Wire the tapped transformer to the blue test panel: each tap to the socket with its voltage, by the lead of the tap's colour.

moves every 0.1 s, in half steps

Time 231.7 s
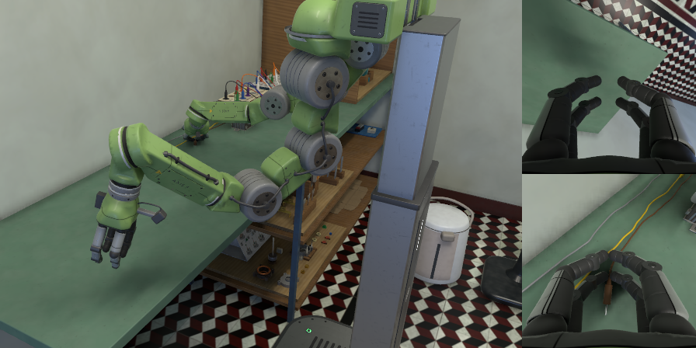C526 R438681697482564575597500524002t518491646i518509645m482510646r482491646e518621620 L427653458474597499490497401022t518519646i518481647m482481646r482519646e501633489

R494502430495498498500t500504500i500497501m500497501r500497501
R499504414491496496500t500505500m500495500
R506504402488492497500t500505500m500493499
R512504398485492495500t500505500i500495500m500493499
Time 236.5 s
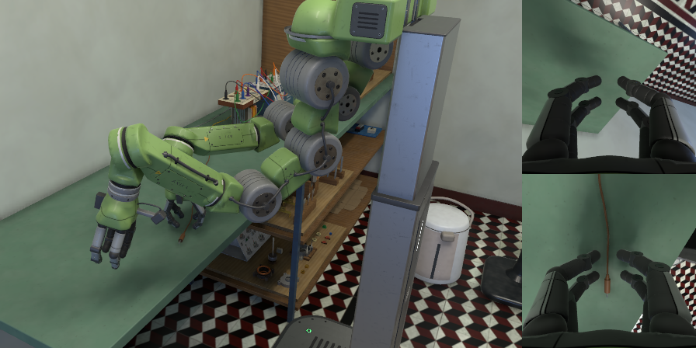C526 R454677537501598521600500493022t518481646i518519647m482525647r482476647e520614563 L427653458474597499490497401022t518519646i518481647m482481646r482519646e501633490

R504418530m500494499
R505416537
R506438527
R503472512r500501500
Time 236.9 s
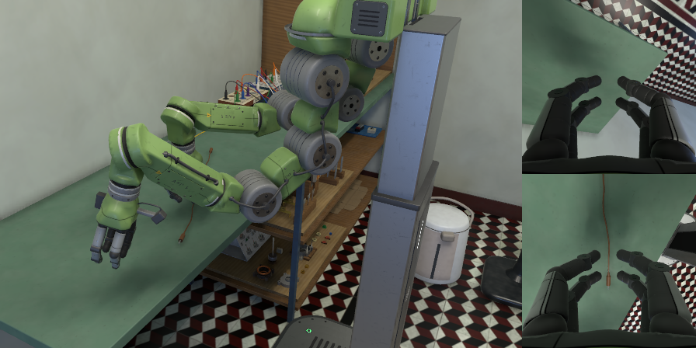C526 R454662543501598520600501493022t518481646i518519647m482520646r482480646e522608566 L427653458474597499490497401022t518519646i518481647m482481646r482519646e501633490

hold
hold
hold
hold
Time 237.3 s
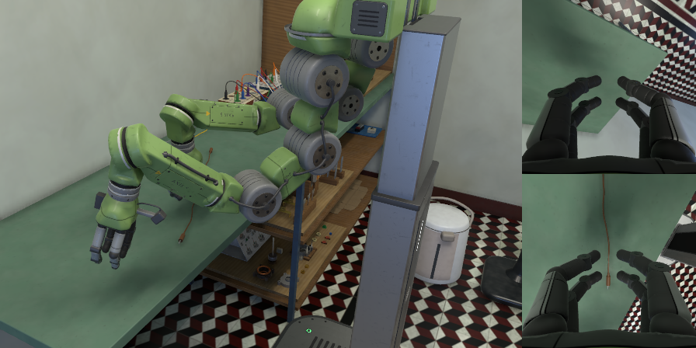C526 R454662543501598521600500493022t518481646i518519647m482520646r482481646e522608566 L427653458474597499490497401022t518519646i518481647m482481646r482519646e501633490

R505498504
R506498507
hold
hold
